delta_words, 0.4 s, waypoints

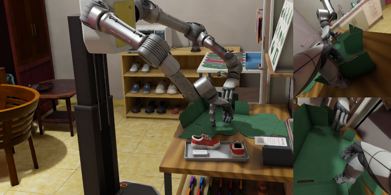R 318 655 1646, 2 100 0, 82 -1 57, 64, tips 12 11 134, 25 91 136, 6 91 135, -11 92 131. L 395 648 1861, -8 98 -19, 38 20 90, 71, tips 11 -7 134, 25 -94 136, 6 -94 135, -11 -94 131. Base. Camera 673, -2 30 95, 100 5 0

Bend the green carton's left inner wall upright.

R left 3 down 18 near 1 tipaway 1 open 1t500503500i500501500m500505501r500500500 L left 6 up 19 near 12 tipaway 1 cw 1 tipright 1 close 11t501497500i500499500m500500500r500500500 B500500500
